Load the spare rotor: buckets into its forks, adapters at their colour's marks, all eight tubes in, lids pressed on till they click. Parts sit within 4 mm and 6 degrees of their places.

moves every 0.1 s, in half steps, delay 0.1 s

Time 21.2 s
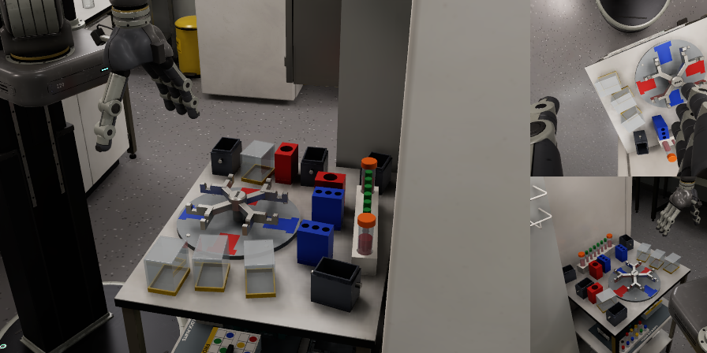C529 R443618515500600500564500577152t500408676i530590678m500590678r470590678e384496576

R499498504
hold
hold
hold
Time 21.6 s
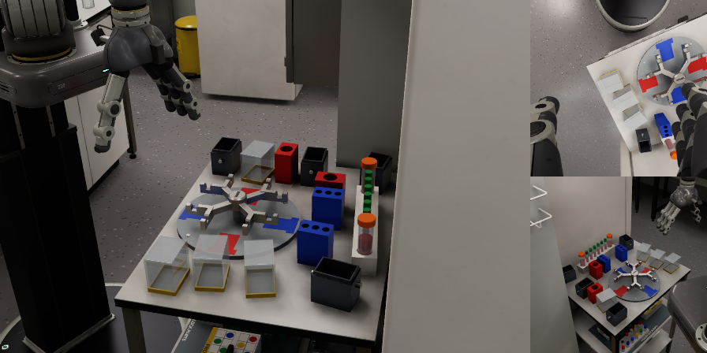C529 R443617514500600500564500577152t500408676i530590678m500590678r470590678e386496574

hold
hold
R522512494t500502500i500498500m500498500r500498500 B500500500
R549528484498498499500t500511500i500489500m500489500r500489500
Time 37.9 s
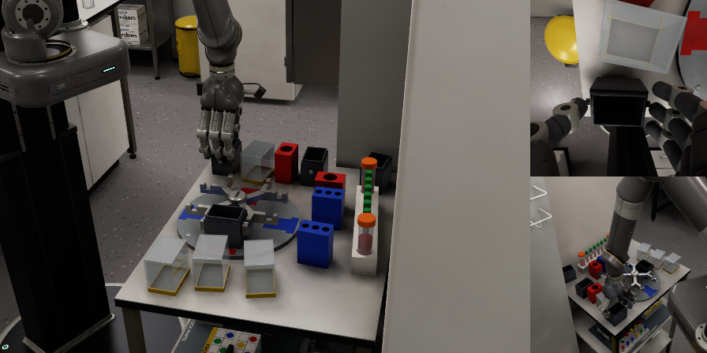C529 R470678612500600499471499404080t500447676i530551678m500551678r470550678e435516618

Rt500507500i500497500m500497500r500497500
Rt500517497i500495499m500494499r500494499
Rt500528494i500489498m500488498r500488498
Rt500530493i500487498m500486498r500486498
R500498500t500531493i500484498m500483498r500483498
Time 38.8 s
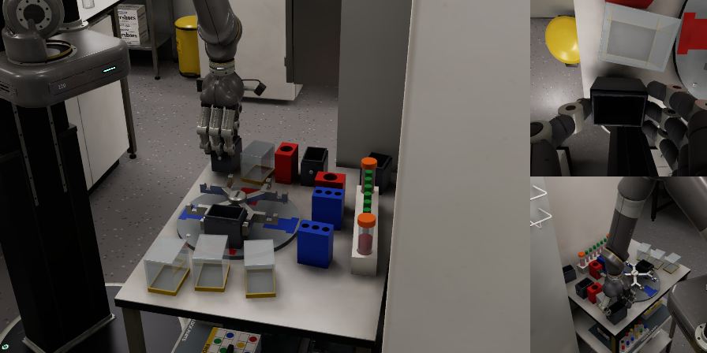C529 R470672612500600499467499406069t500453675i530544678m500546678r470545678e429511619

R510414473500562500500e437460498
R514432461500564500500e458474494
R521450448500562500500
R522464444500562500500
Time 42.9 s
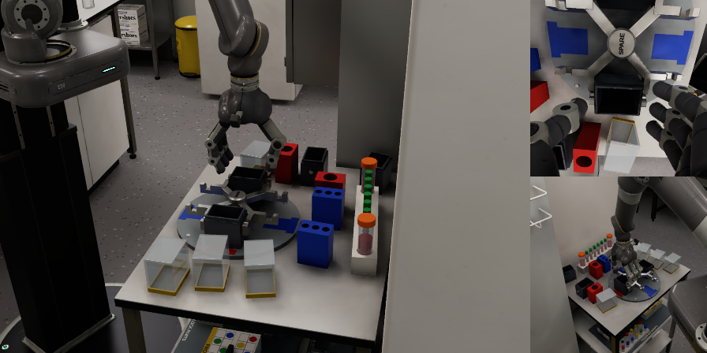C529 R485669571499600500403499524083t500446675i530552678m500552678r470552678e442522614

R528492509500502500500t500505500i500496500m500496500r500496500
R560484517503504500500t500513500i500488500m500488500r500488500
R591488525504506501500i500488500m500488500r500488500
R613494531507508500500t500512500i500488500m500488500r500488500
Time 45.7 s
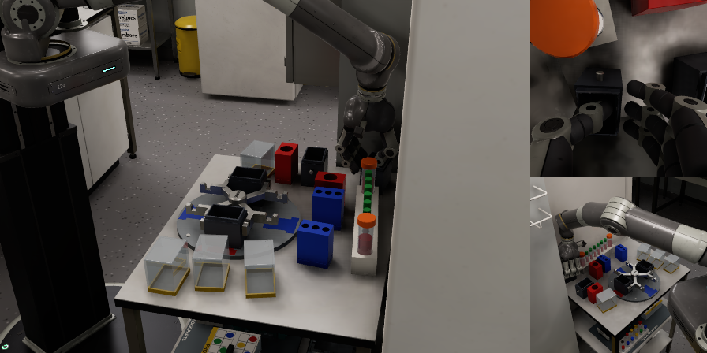C529 R554680590501599515410495542015t500480675i530519678m500518678r470518678e468570609

hold
Rt500504501i500496500m500495500r500495500
R500502500
R500504500t500505500i500495500m500495500r500495500
Rt500506500i500495500m500494500r500495500
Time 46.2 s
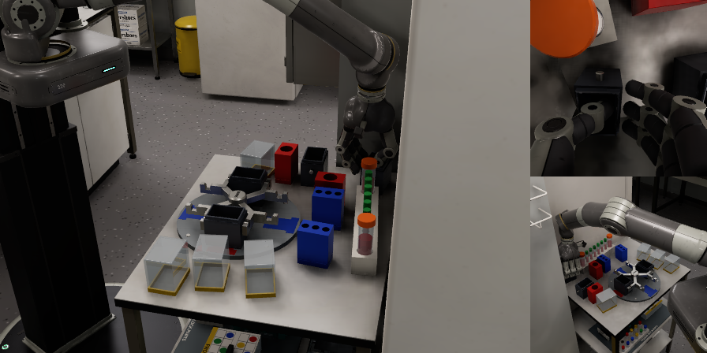C529 R554681590501599515410495542010t500482676i530516678m500515678r470515678e468570609

Rt500506500i500496500m500495500r500495500
Rt500501500i500495500m500494500r500495500
Rt500500499i500495500m500500499r500499499
Rt500508497i500498499m500496498r500496498
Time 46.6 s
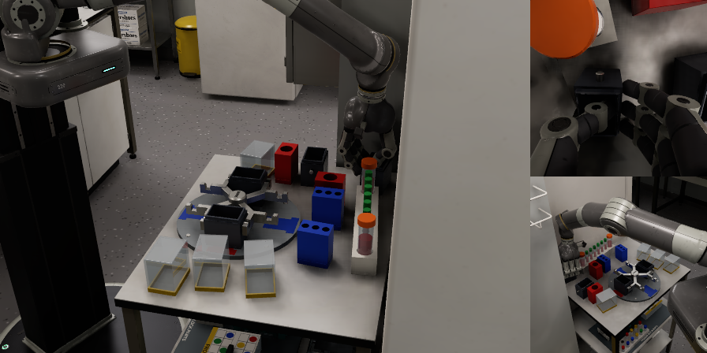C529 R554681590501599515410495542003t500485677i530511678m500511679r470511679e468571609

Rt500518492i500495497m500492496r500492496
R500498500t500526488i500491495m500487495r500488495
R498488499t500525487i500489495m500486494r500487494
R492470497
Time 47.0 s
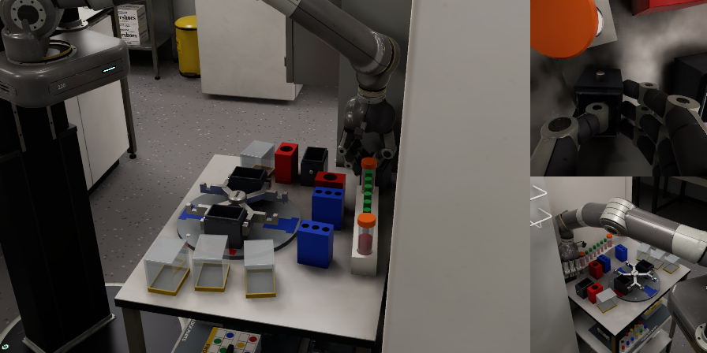C529 R554681590501599515410495542000t500487676i530511678m500511678r470511678e468571609

R470432490500498500500i500488495r500487495
R444406481
R419414472500496497500
R402436468498494499500
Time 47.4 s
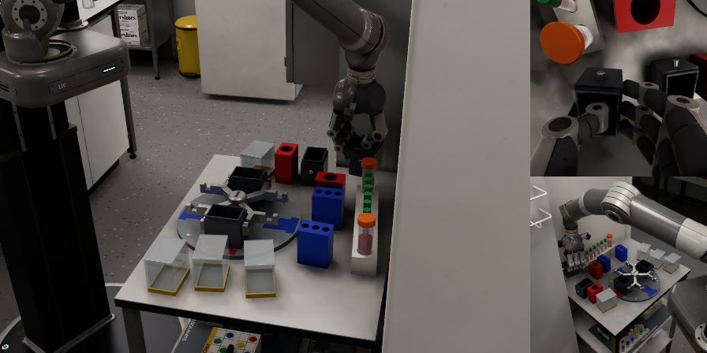C529 R545666587502599515409496541000t500487676i530511678m500511678r470510678e464557611

R392452465499494502500
R386460463500494500500
R382468461500492500500
R381474459500492500500
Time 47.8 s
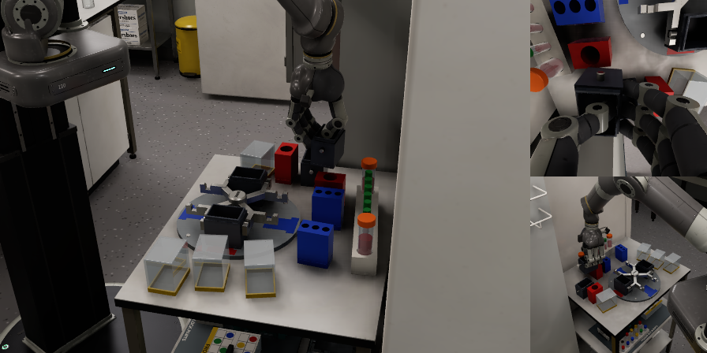C529 R521657580503599515407497537000t500487676i530511678m500511678r470510678e452533612

R381482459499492502500
R379486458497492500500
R379490458498492499500
R378494460500494500500
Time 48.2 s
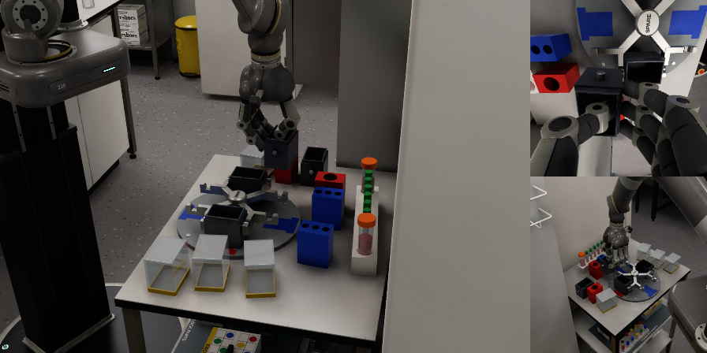C529 R494653571503599514405499531000t500487676i530511678m500511678r470510678e439518608

R380502461500494500500
R381510459500494500500
R382520461499494502500
R394530465499494502500
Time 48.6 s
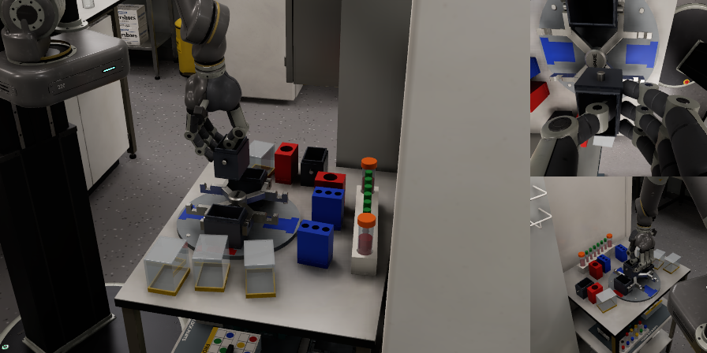C529 R464656561503599514403500526000t500487676i530511678m500511678r470510678e427508598

R426538475
R461536486
R485522497
R496506499
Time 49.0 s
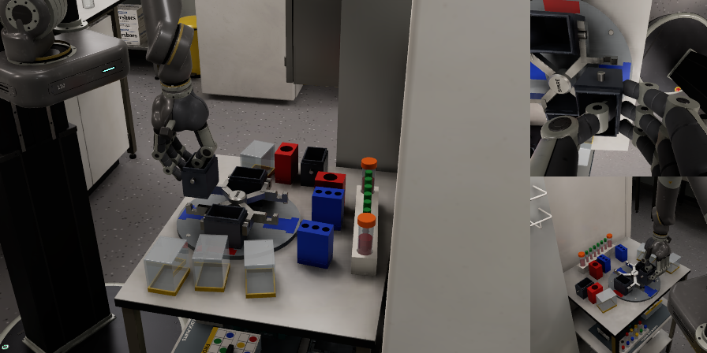C529 R454663557503599514403499524000t500487676i530511678m500511678r470510678e429509592

hold
R500496500
R500500500
R500508500500500497500
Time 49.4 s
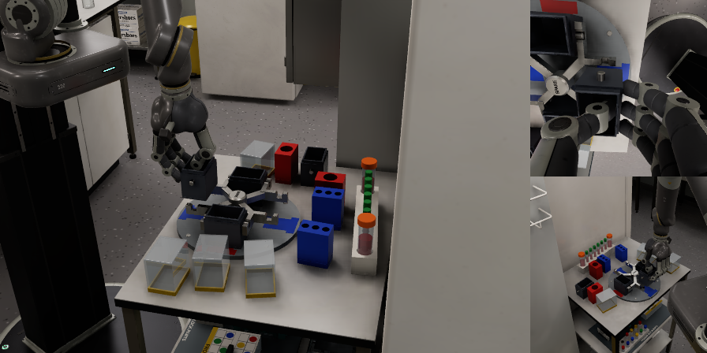C529 R454663557502599514403499524000t500487676i530511678m500511678r470510678e429509592

R500520500
R500532500498498499500e519518477
R500542500e525524473
R500546500e527528473
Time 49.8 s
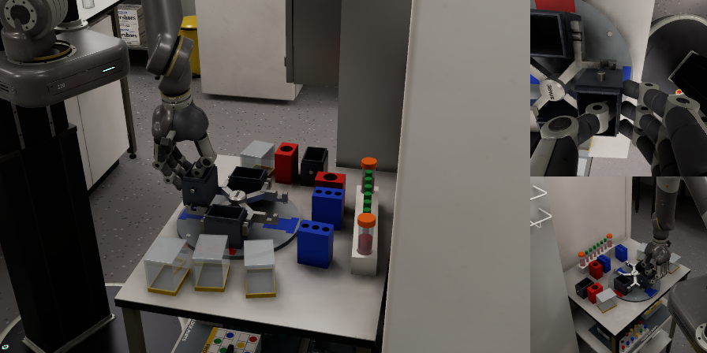C529 R454669557503599513403500523000t500487676i530511678m500511678r470510678e432512589

R497542500e525528473
R498530499e517520477
R500516500
hold
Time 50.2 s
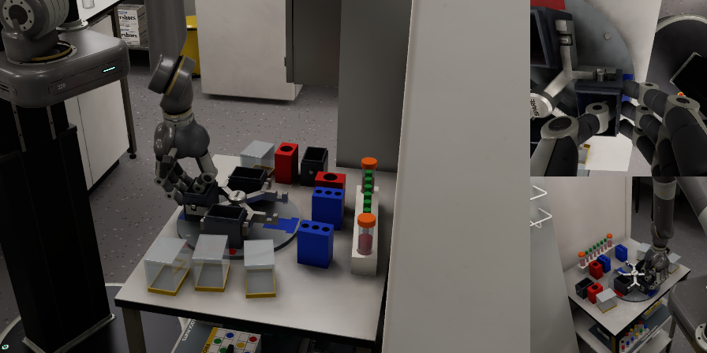C529 R454678557503599513403500523000t500487676i530511678m500511678r470510678e437518584

R500498500
hold
hold
R500502500t500517492i500491496m500491496r500492497
Rt500505498i500497499m500497499r500498499
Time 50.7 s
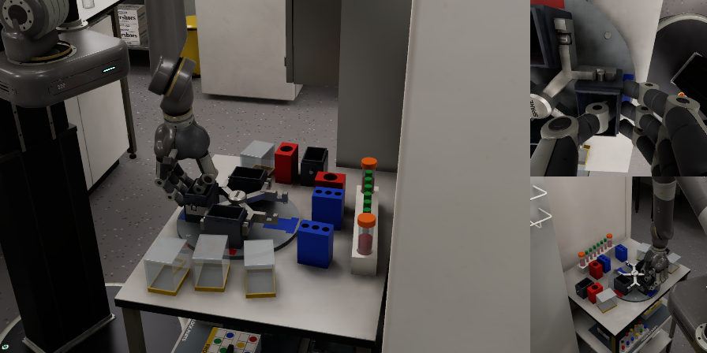C529 R454678558503599513403500523000t500487676i530511678m500511678r470510678e438518583

R500498500t500499500i500501500m500501500r500501500
R500498500t500498500i500502500m500502500r500502500
R500494500t500497500i500503500m500503500r500503500
R500488500t500496500i500504500m500504500r500504500
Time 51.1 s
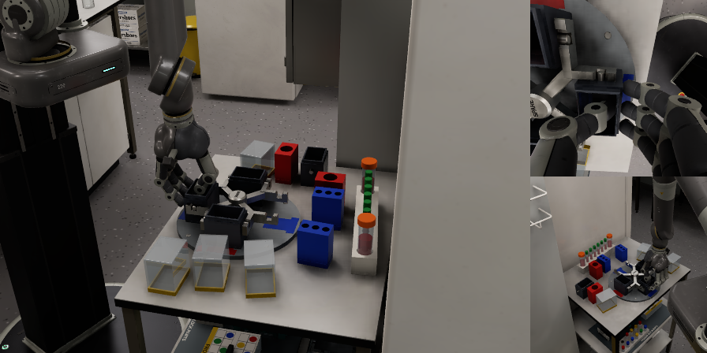C529 R454678558503599513403500523005t500484677i530514678m500513678r470513678e438518583

R500472500t500494499i500506500m500506500r500506500
R499460502i500504500
R499462502t500497500m500503500
R500470500t500499500
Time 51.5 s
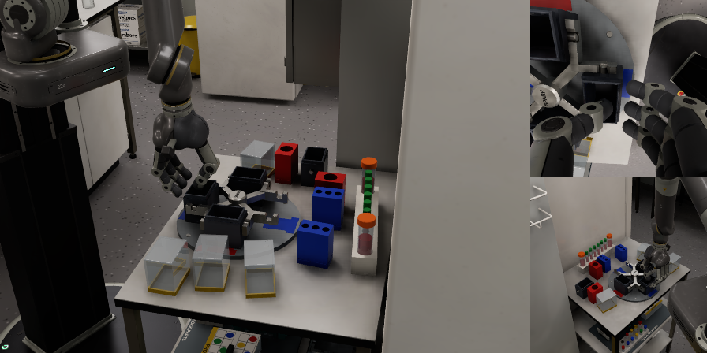C529 R454672558504599513403501523015t500480676i530518678m500518678r470518678e434514587

R500482500
hold
hold
hold
R525492513500492500500t500496500i500504500m500504500r500504500
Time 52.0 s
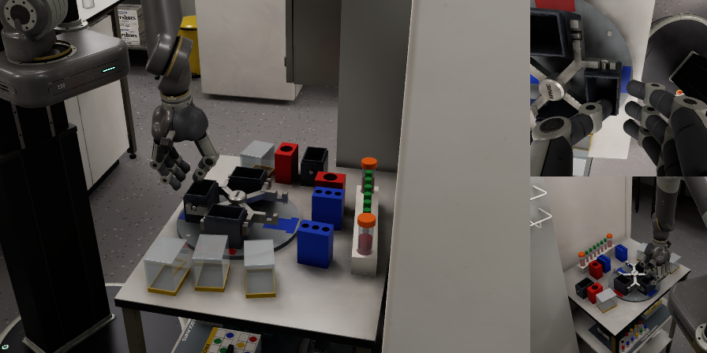C529 R454668558504599513403500523016t500479676i530518678m500519678r470518678e431512589

R550486530499480502500t500488500i500512500m500512500r500512500
R575488543496462502500t500480500i500520500m500520500r500520500
R592496553494446501500t500474500i500525500m500524500r500524500
R594500552496440499500t500475500i500524500m500524500r500524500
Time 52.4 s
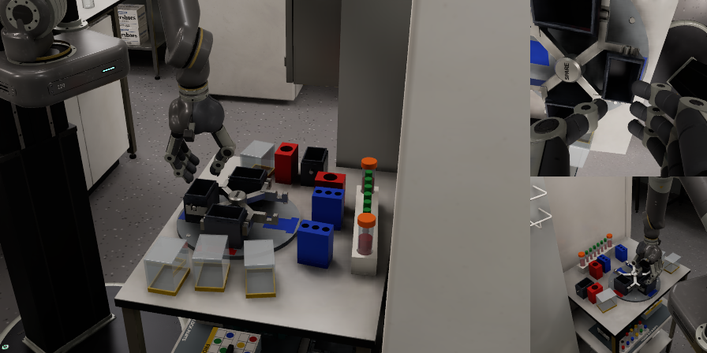C529 R464666563501599512400500507036t500470676i530529678m500529679r470529678e433513596

R588500550496438499500
R580502546494438498500
R580504544495438496500
R578504545495436496500
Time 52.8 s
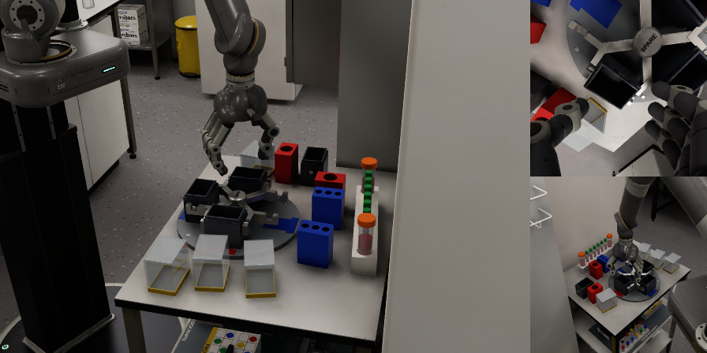C529 R486667576496600506411499455082t500446676i530552678m500552679r470552678e441519606

R577504544495438496500
R578506545496438495500
R583508546496438495500
R592510550496438495500
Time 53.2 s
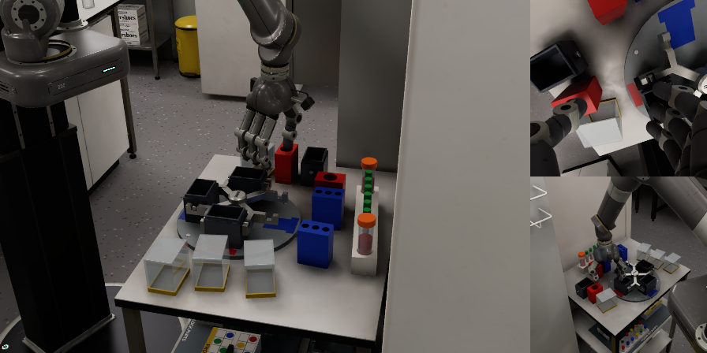C529 R503668586496600501443499418084t500445676i530552678m500552679r470552678e446526610

R594512554499444494500
R575516543501462496500
R550516527500480497500
R523508512500492497500
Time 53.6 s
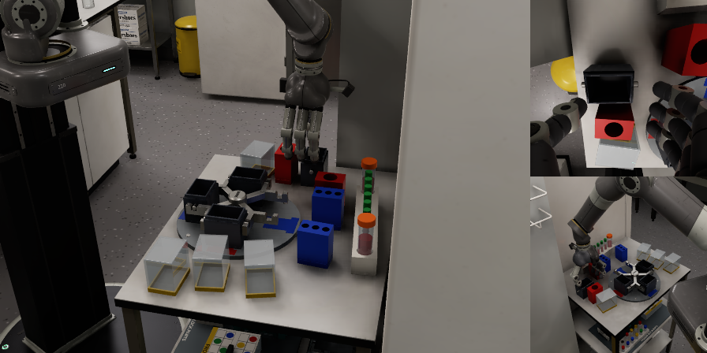C529 R520671595498600499474498403084t500445676i530552678m500552679r470552678e452533612

hold
hold
R500500497
R500502500
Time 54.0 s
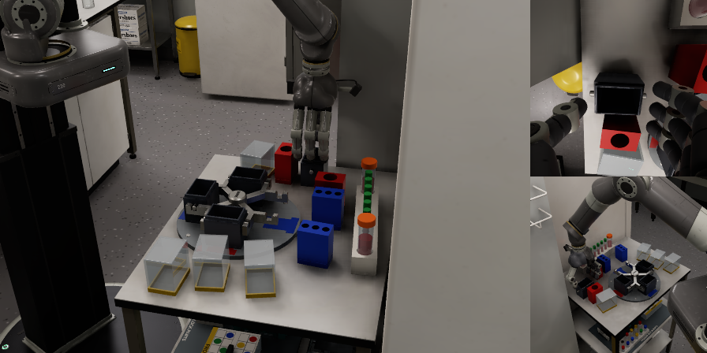C529 R523672597500600498478498402084t500445676i530552678m500552679r470552678e453535612

R500514500
R500526497
R500528497
R500522500
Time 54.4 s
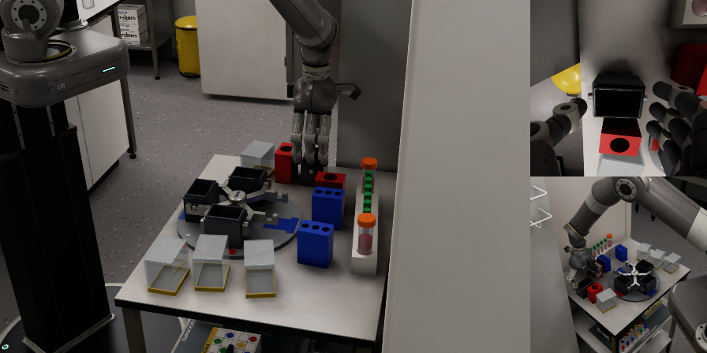C529 R523675597499600498478498403084t500445676i530552678m500552679r470552678e454537612

R499512502
hold
hold
R500500500t500504500i500496500m500496500r500496500
R500502500t500511500i500488500m500488500r500488500
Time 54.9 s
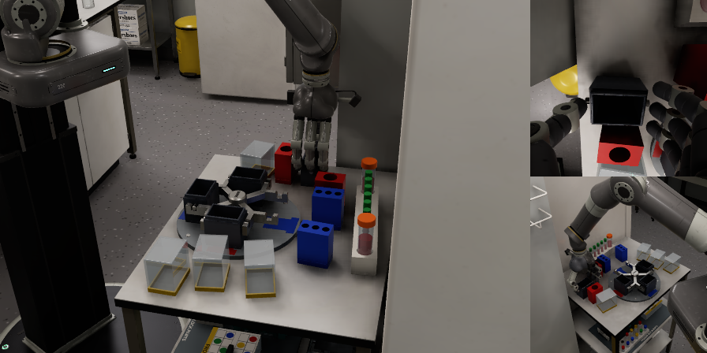C529 R523678597500600499478498403084t500445676i530552678m500552679r470552678e455539612

Rt500511500i500488500
Rt500502500i500499500m500499500r500499500
Rt500512498i500497499m500496499r500497499
Rt500524495i500491498m500490498r500491498
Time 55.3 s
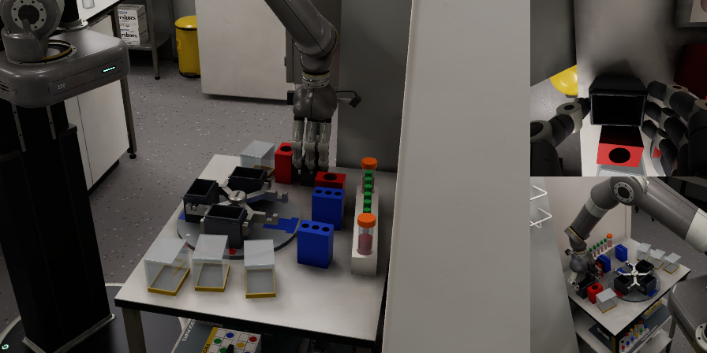C529 R523678597500600499478499403073t500450676i530546678m500546679r470546679e455539612

R500498500t500530493i500486498m500486498r500486498
R500490500i500486498m500486498
R500476497t500531493i500482497m500482497r500483497
R496436489t500530493
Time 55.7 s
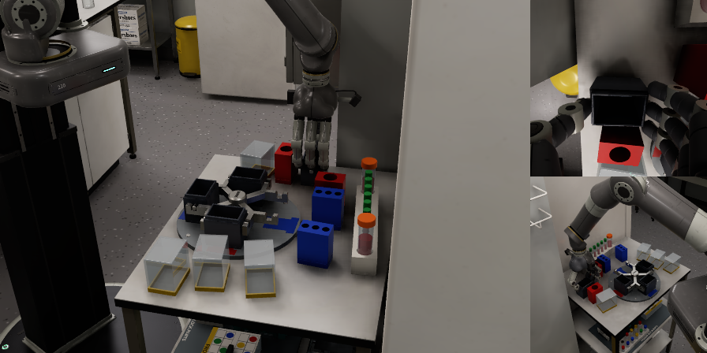C529 R524676597500600498478498402070t500453676i530545678m500546678r470545678e455538612

R488398479
R477394453500502500500
R466414428
R459444408
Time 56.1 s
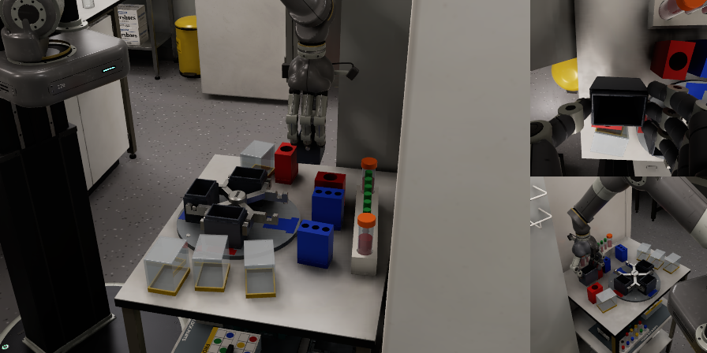C529 R519656587500600498477498403070t500453676i530545678m500546678r470545678e445524608

R451468394500502503500
R446490391
R448508392500502500500
R451522394500502500500
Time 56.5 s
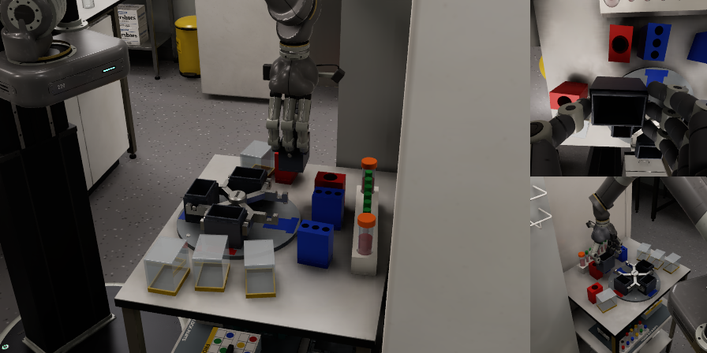C529 R508653563500600499476499403070t500453676i530545678m500546678r470545678e441519596

R452530400499502502500
R461532424
R477526453
R491512478
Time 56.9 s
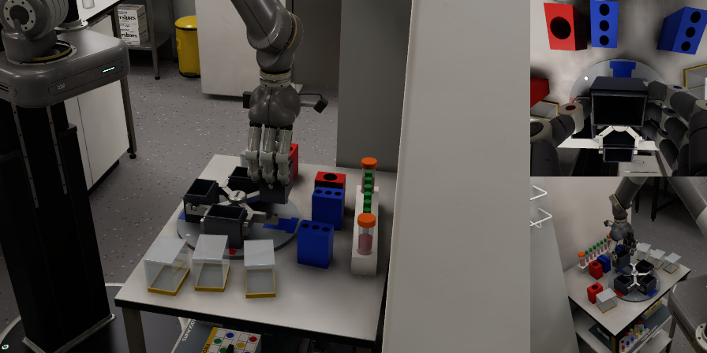C529 R500660546499600499475499403070t500453676i530545678m500546678r470545678e442521586

R496502495
hold
hold
R500506503
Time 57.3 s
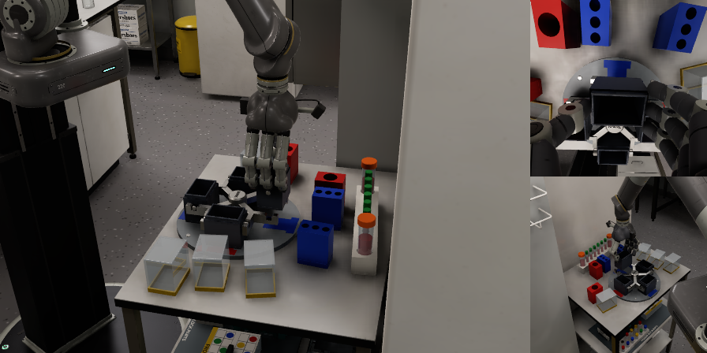C529 R499661545499600498475498403070t500453676i530545678m500546678r470545678e442522586

R499518504498500499500
R499532504
R499542502
R500548500
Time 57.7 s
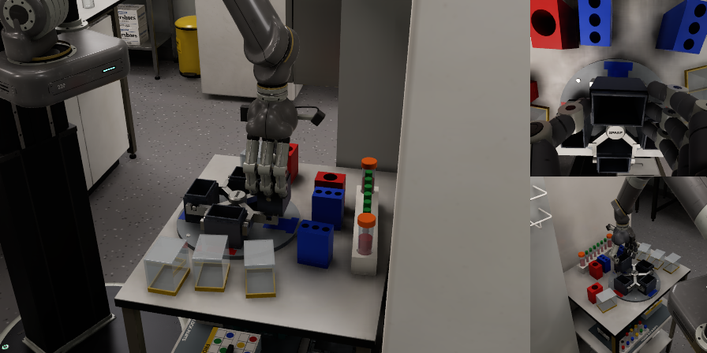C529 R499666546500600498475498403070t500453676i530545678m500546678r470545678e444524586

R500544500
R499532502
R500518500
R500506500
